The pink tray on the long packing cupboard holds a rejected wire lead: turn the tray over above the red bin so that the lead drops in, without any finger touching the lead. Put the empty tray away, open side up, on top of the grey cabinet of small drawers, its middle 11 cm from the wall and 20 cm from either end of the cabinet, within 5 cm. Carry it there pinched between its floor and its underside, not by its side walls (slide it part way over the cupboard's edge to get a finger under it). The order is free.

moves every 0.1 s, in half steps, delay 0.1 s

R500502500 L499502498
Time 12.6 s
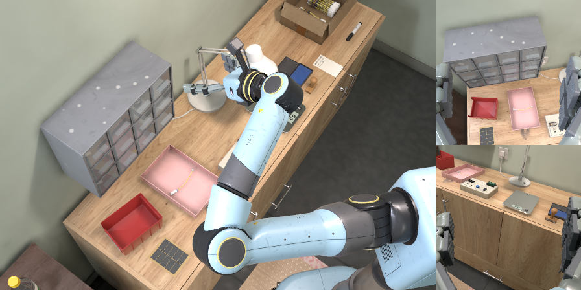C560 R717843480402507519517483597104e752812397 L499718422435549557570511571104e508724323

R500506500 L499506498e503500498
R500514500e502512499 L500514497e502508499
R500526500e502524499 L502526499e502520499
R500538500e502534499 L500538500e502532499
R500550500e498542501 L499550498e493558508
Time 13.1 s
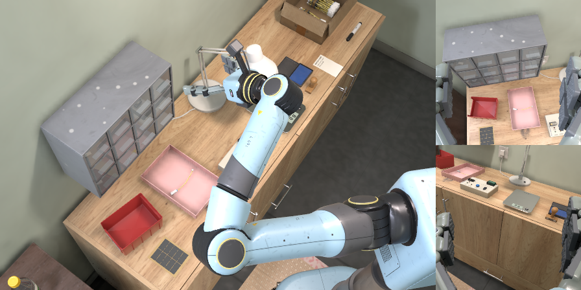C560 R717846480402507519517483597104e752816397 L499721422435549557570511571104e508729323

R500558500e496546505 L499560498e482594529
R500554500e498544504 L499556498e486580521
R500548500e500544500 L497552500e496556508
R502544499e503544498 L499546496e502540496
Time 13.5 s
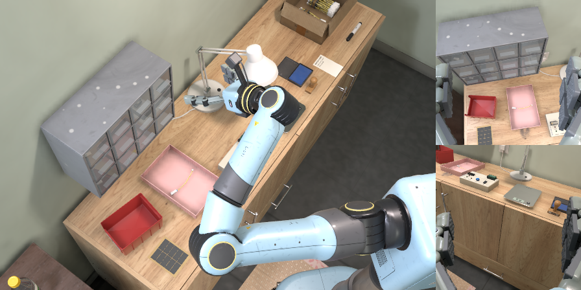C560 R716857480402507519517483597104e751825398 L499732422435549557570511570104e505744327

R503546498e503544498 L502548496e500546500
R501544502e503544498 L500546497e502536493
R500546503e502544499 L497548500e504536495
R500548500e502546499 L499548498e500544500
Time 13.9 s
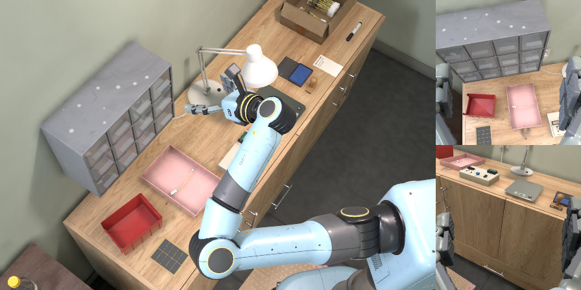C560 R717866480402507519517483597104e751834398 L499741422435549557570511571104e505753327

R502550499e502544499 L500548497e496556508
R500548500e502544499 L500548497e496556508
R500546500e503544498 L499548498e500548503
R500544500e505544496 L499546498e502538496
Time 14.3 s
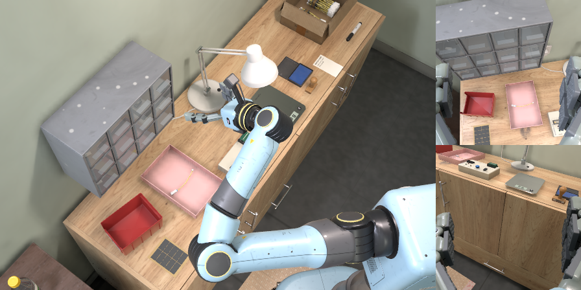C560 R717875480402507519517483597104e751843398 L499750422435550557570511570104e504764329

R502546499e503544498 L499546498e502542499
R500544500e503544498 L499544496e502540496
R500546500e503546498 L499546498e500544500
R500544500e505544496 L499546498e500540497
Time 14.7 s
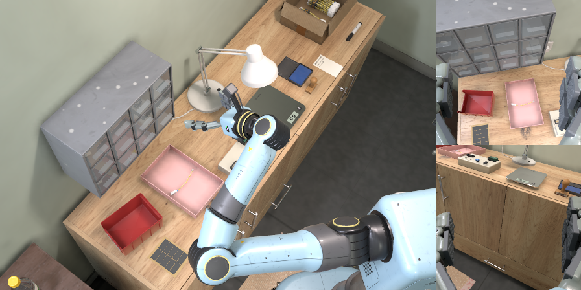C560 R717885480402507519517483597104e752852398 L499759422435550557570511571104e505773329

R500538500e508544494 L499540498e510514480
R500526500e510536493 L500528497e517488467
R502514499e506520495 L501514494e515484476
hold
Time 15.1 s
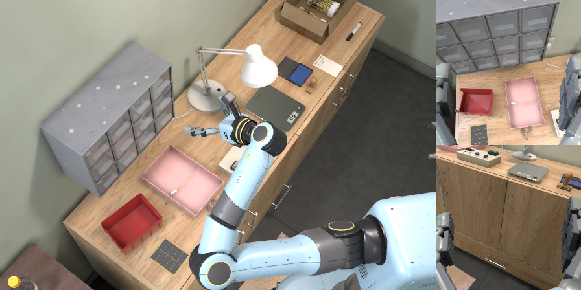C560 R717890480402507519517483597104e753859397 L499765422434549557570511571104e507774325

hold
R498504501
hold
hold
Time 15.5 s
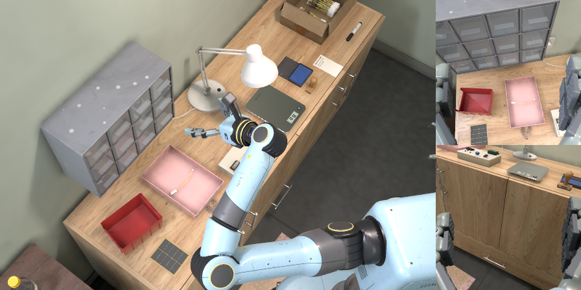C560 R717890480402507519517483597104e753859397 L499765422435550557570511571104e506774325

hold
L498508501502498499500
L498516504505494494500
L496524508509490486500
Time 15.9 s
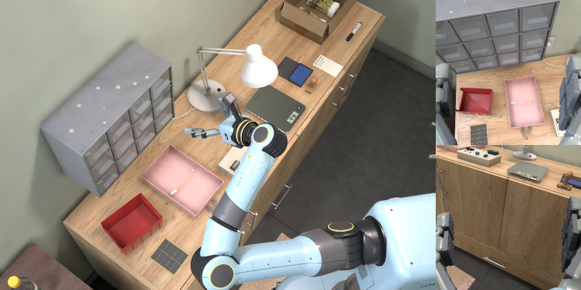C560 R717890480402507519517483597104e753859397 L499766422434549557569510571104e506775326

L493534510513484480500
L491546514516478475500
L492556516520474470500
L491566517523468465500
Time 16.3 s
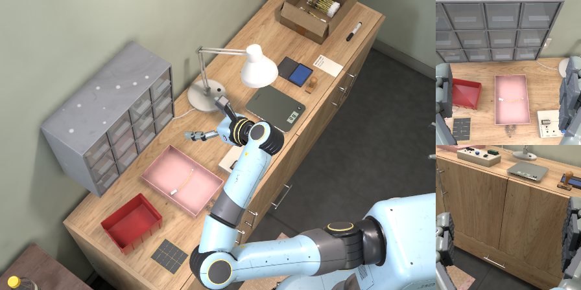C560 R717890480402507519517483597104e753859397 L497774425436555553558490581104e505777329

L491576517526462462500
L489584516528456458500
L491592514530452457500e491540527
L491598512532446456500e494542525
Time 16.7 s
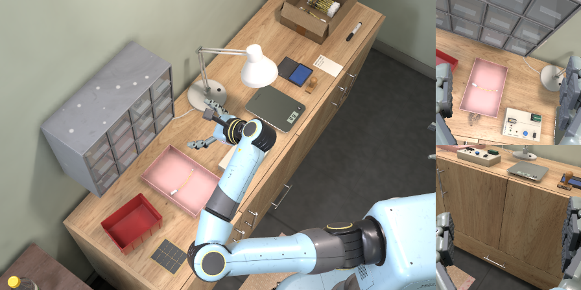C560 R717890480402507519517483597104e753859397 L496787429438562547532464588104e503786335

L493604508531442459500e495544519
L496608501531438459500e497552522
L498612497531434459500e498556517
L500610490531432461500
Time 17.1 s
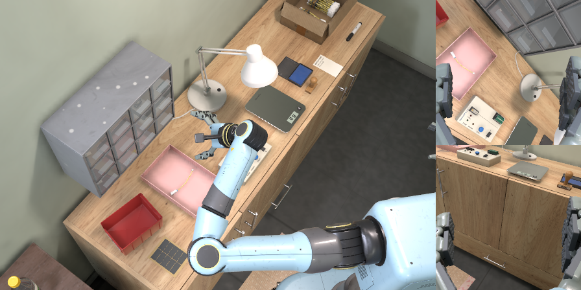C560 R717890480402507519517483597104e753859397 L494808431440571537483444581104e502796340

L502608486529432465500
L504606482527432469500
L506602478524434472500
L508596474522438476500
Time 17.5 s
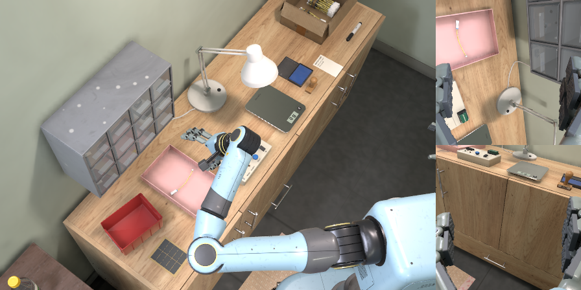C560 R717890480402507519517483597104e753859397 L495829428443579524437440549104e503808342

L508586471518442481500
L508576471516446485500
L509566476515452486500
L507556477513458490500
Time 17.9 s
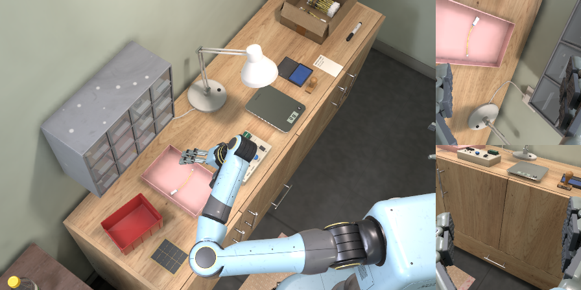C560 R717890480402507519517483597104e753859397 L496847423447584512416446509104e505815341

L505544481508468494500
L506532485505476496500
L504520492503486498500
L502510496
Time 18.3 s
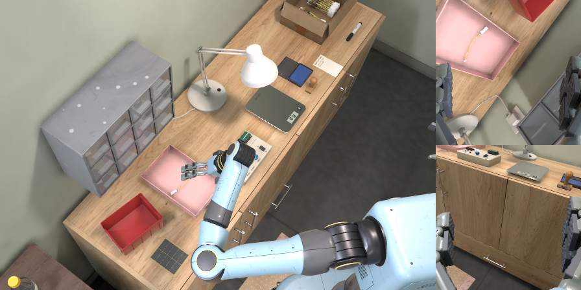C560 R717890480402507519517483597104e753859397 L497854420448585506415449491104e507821340

hold
hold
hold
L498510501505490496500
L495520504512478493500
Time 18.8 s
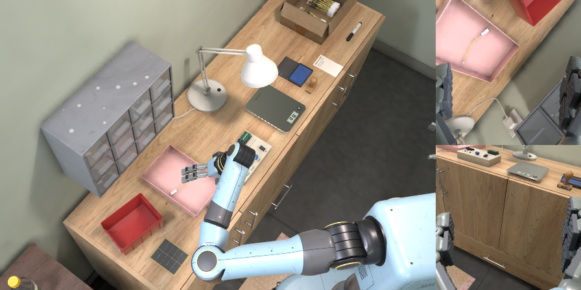C560 R717890480402507519517483597104e753859397 L497854420448585506415449490104e506821340

L495528506517470492500
L495530506518468494500
L496530508520466493500
L494530509518466491500
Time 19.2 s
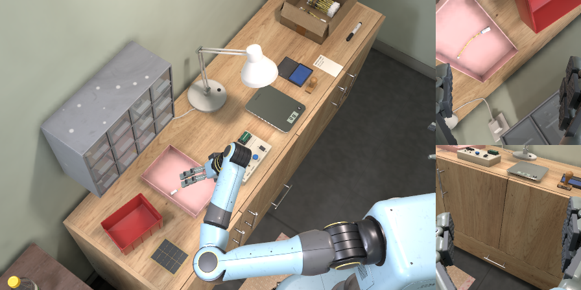C560 R717890480402507519517483597104e753859397 L496859421452587506417456467104e508826341

L494530509518466491500
L494530509517466492500
L494530509518466494500
L496530511518466494500
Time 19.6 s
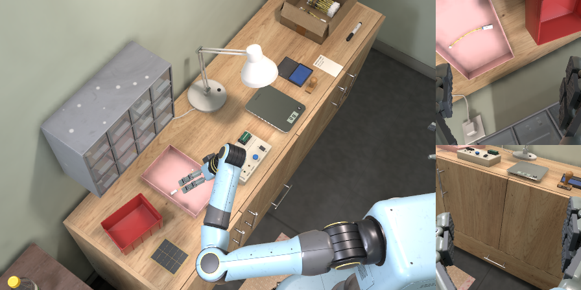C560 R717890480402507519517483597104e753859397 L495866423456590505427468440104e511831342

L497530512520466493500
L497530512518466491500
L496530511517466492500
L494530512518464494500
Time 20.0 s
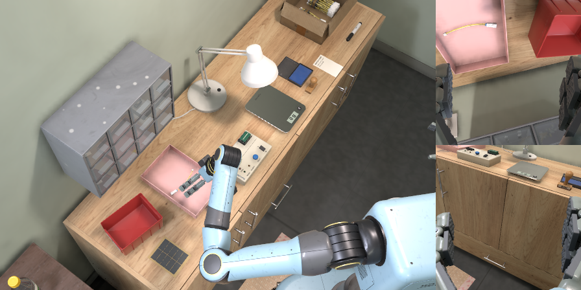C560 R717890480402507519517483597104e753859397 L494871425460591506440479423104e513836344

L495530514518464494500
L497530512517466492500
L497530512517466492500
L497528512518466494500
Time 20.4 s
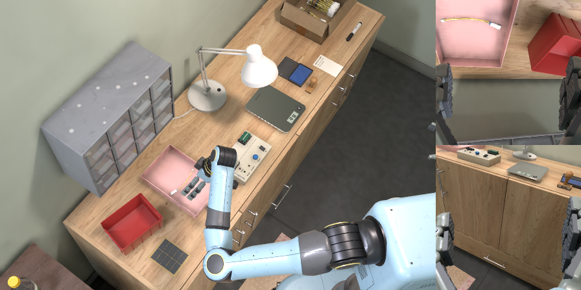C560 R717890480402507519517483597104e753859397 L493876428463593508460491409104e516841345

L497530512518466494500
L497530515517466492500
L497530515517466492500
L497528515517466492500
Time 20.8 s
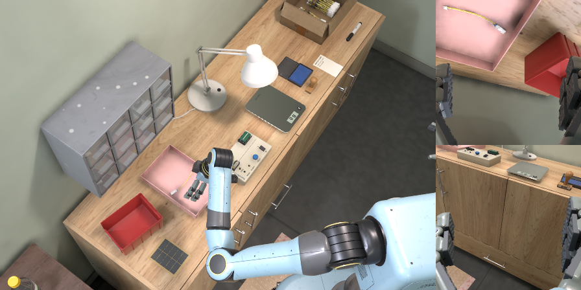C560 R717890480402507519517483597104e753859397 L492883431466594510486506401104e519844347

L497530512518464494500
L497530515518464494500
L497530515517466492500
L497530515517466492500
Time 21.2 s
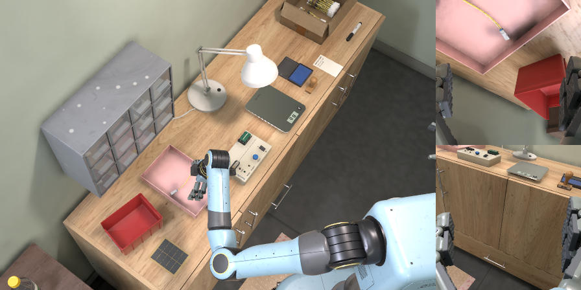C560 R717890480402507519517483597104e753859397 L492888434468594513508516402104e521848348

L497530515517466492500
L497530515517464492500
L497528515517464492500
L497528515516466495500
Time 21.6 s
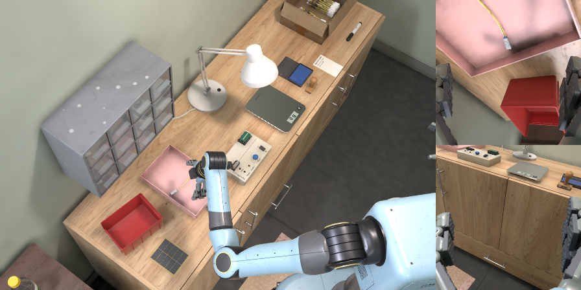C560 R717890480402507519517483597104e753859397 L491893437470594515533525409104e524851350

L497530515515466493500
L497530515517466492500
L497530515517464492500
L497530515518466494500
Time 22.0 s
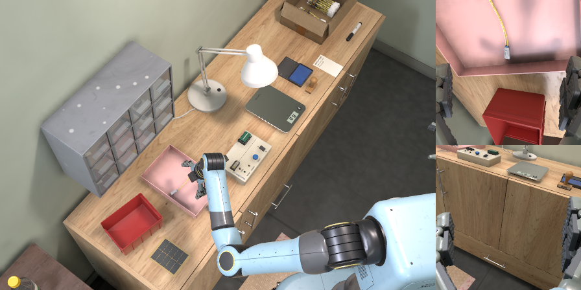C560 R717890480402507519517483597104e753859397 L490900441471594519558533425104e527853352

L497536515517466492500
L497546512515468493500
L499560508509476496500
L502568503506488498500
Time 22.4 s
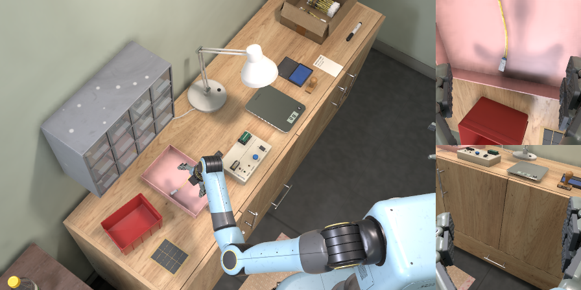C560 R717890480402507519517483597104e753859397 L490907443471593522573536442104e531857354

L511554494
L521534484
L530514477
L537506472
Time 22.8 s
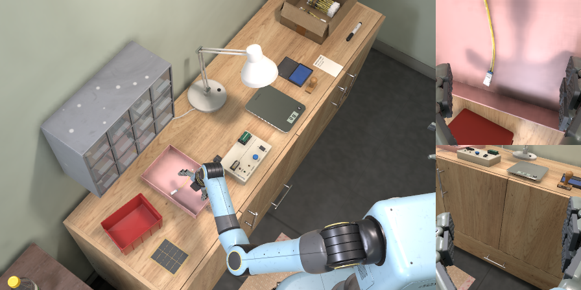C560 R717890480402507519517483597104e753859397 L492916442471593522575537445104e534860352

L546502465
L556502458
L562500453
L562500453
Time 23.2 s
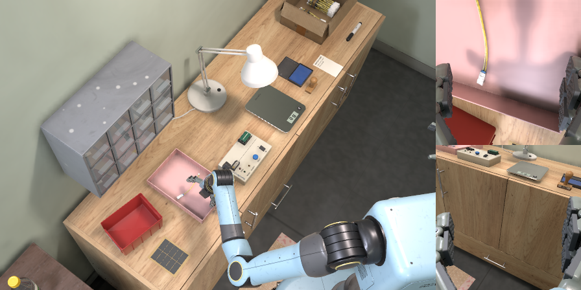C560 R717890480402507519517483597104e753859397 L502916434470593523574537444104e534861341

L562502455
L562502455
L562502453
L562502453
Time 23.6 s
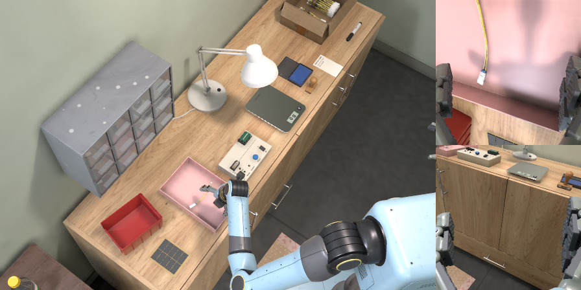C560 R717890480402507519517483597104e753859397 L514916425470593523574537444104e536861331

L563502454
L562502455
L562502455
L562502455
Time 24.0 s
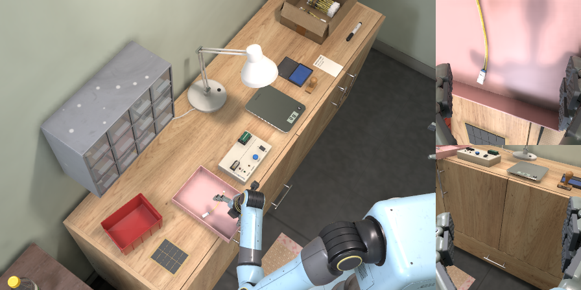C560 R717890480402507519517483597104e753859397 L526916416470593523574537444104e541862322

L552502460
L540498470
L517478487
L504458502502502499496
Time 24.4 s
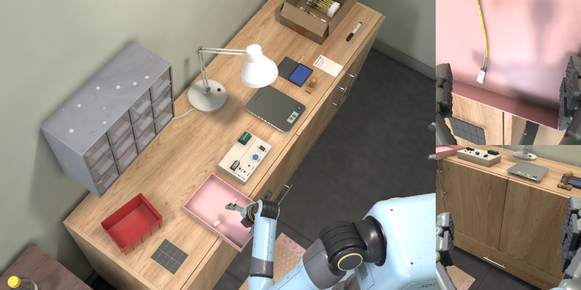C560 R717890480402507519517483597104e753859397 L536915408470593522574537444104e546863316

L518446504509512498500
L543452497516522501493
L566472490522528499500
L570494492526528498495
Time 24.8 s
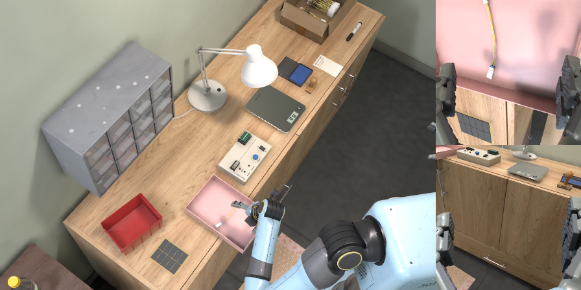C560 R717890480402507519517483597104e753859397 L541905408473591532568541440095e542857310

R500502500 L565514493528530497500
L561524494527530499496
L554530492528530501500
L551536491528530501496
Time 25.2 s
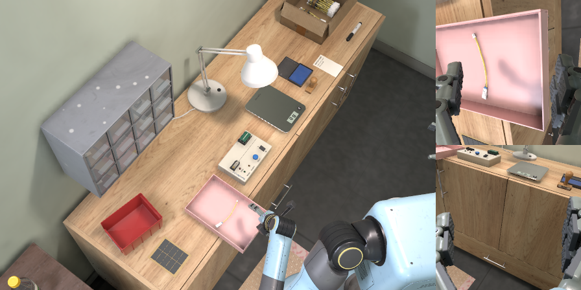C560 R717890480402507519517483597104e753859397 L554907407483583552556552436086e553855296

L547544486527532499500
L544550482527530499496
L539550472528528501500
L533548467531526504495
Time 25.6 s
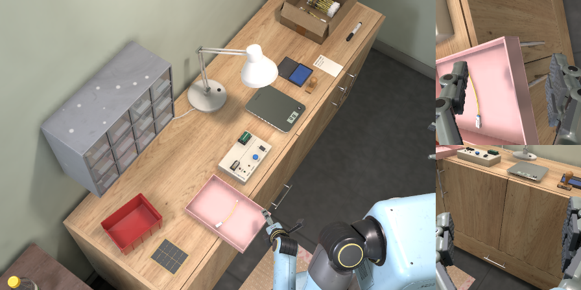C560 R717890480402507519517483597104e753859397 L563916404495572569543564437078e563852287

L518540464529520505500
L504532462526514505500
L492526460526508508496
L474522452528502514500
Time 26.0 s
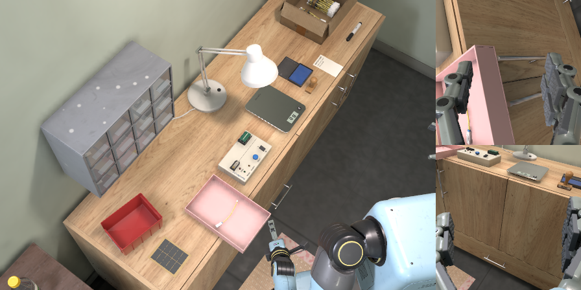C560 R717890480402507519517483597104e753859397 L566922397502557582533577446071e566847281

L455516444530494520496
L437510440528488524500
L424504440525482526493
L416496443519478528500
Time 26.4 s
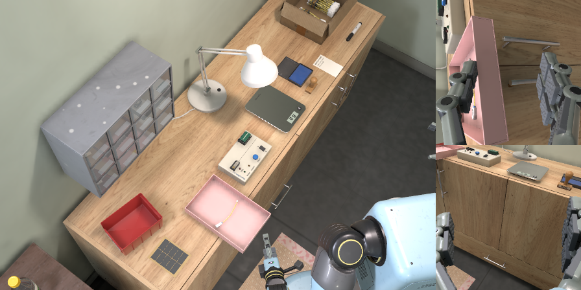C560 R717890480402507519517483597104e753859397 L554924385490537592522591466058e565844279

L416490446515476529500
L429488456508476527500
L446490468505480519500
L471494485501488512500
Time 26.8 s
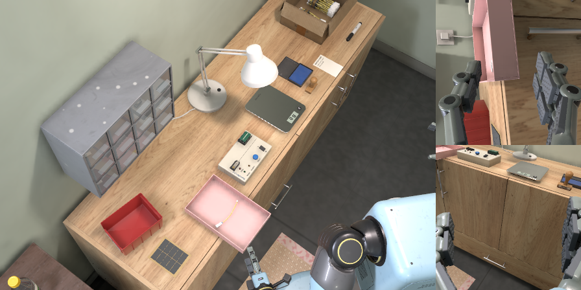C560 R717890480402507519517483597104e753859397 L541922376472528592511596475057e563841278

L488500494
hold
hold
hold
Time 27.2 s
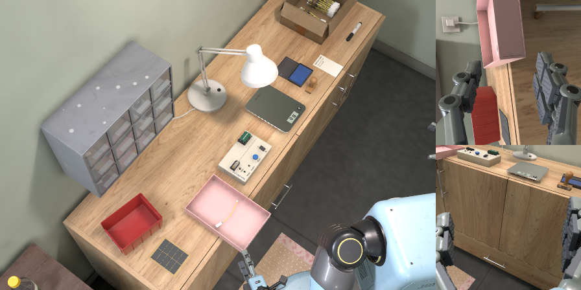C560 R717890480402507519517483597104e753859397 L538921375468526591509596475057e562841278

hold
hold
L501504502
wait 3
L499508521
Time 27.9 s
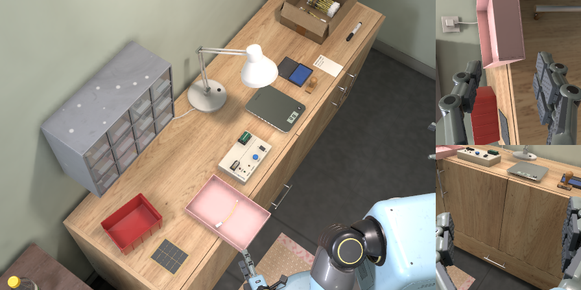C560 R717890480402507519517483597104e753859397 L538921375468526591509596475057e563841278

L496516544
L488520560
L482520559502500499500
L479520559
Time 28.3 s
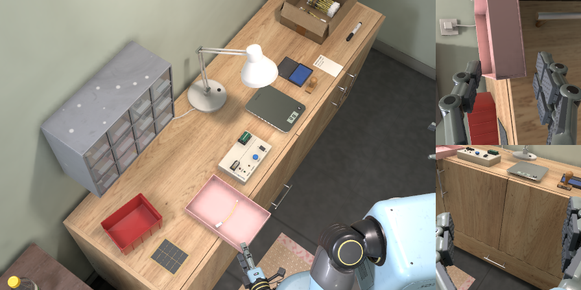C560 R717890480402507519517483597104e753859397 L536925387468526591509597476057e563848283

L480520556500500500490
L482516549
L487512535
L492508519
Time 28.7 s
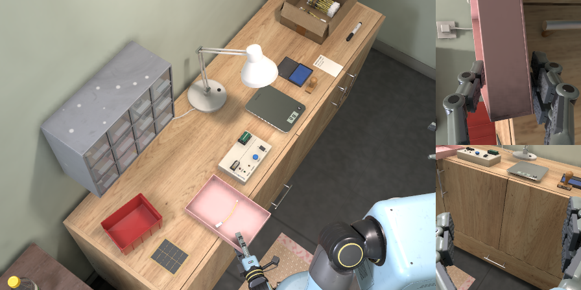C560 R717890480402507519517483597104e753859397 L533927395468525591509597476047e562854290

hold
hold
L500502500500500500460
L500502500500500500460
L500502500500500500460
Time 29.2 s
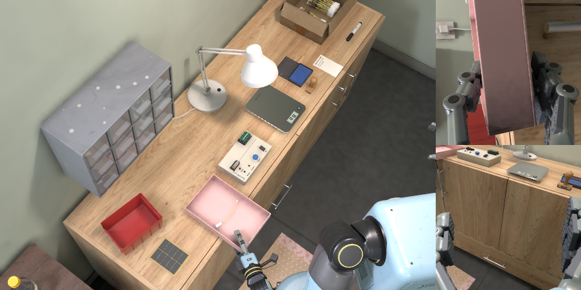C560 R717890480402507519517483597104e753859397 L533927396468526591509597476044e562855290

L500502500500500500460
hold
hold
hold
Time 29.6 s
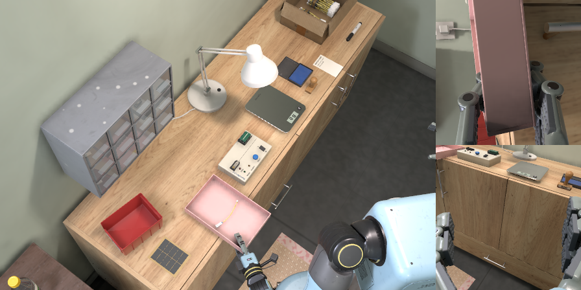C560 R717890480402507519517483597104e753859397 L533927396468526591509597476002e562855290

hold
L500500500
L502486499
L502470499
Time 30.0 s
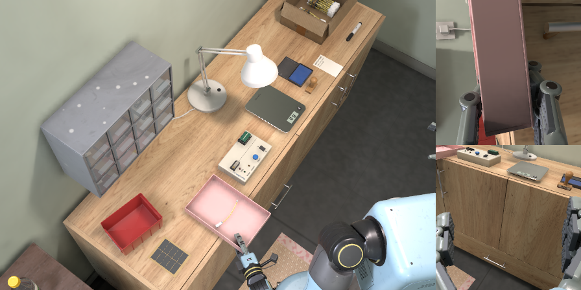C560 R717890480402507519517483597104e753859397 L533927396468526591509597476002e561854290

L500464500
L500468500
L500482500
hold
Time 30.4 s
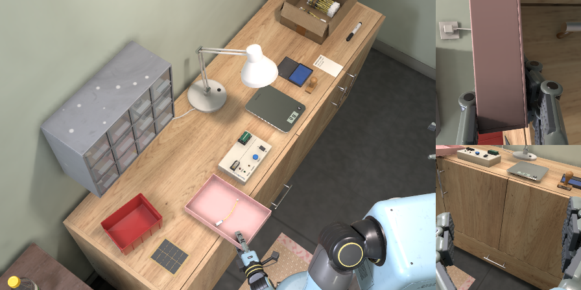C560 R717890480402507519517483597104e753859397 L533920396469526591509596475006e558849287

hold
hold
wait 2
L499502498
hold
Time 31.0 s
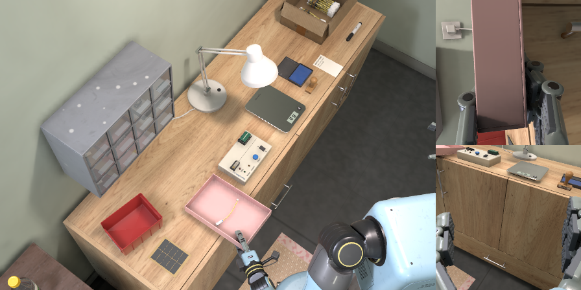C560 R717890480402507519517483597104e753859397 L533920396468526591509597476007e558850287

hold
hold
L489484518501490494500
L478468537503480488500
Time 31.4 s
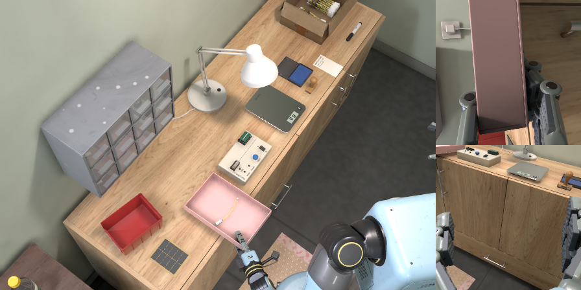C560 R717890480402507519517483597104e753859397 L532919397467527591510596475002e557849287

L471450555505476481500
L466442558507476480500
L463436561506474475500
L462436559507472472500
